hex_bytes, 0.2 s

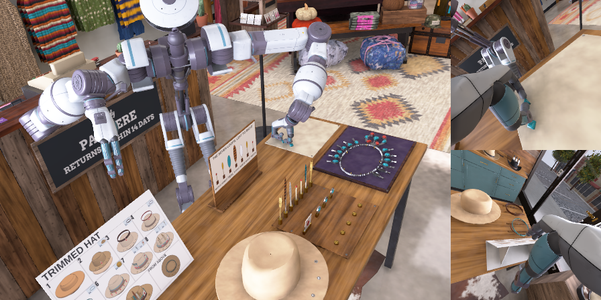R -418 678 1001, 0 100 0, 27 0 -96, 119, tips 21 -14 152, 30 130 154, 6 130 155. L 178 1063 1596, -1 100 0, 71 1 -70, 2, tips 24 -41 134, 27 -73 135, 9 -54 93. Base. Camera 1067, -6 56 83, 100 10 0

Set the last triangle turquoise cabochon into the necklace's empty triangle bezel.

800800800800800800000800800800800800800800800800800800800800800800FE47FF7FD7F87FB7E87FD8008077D8800800800
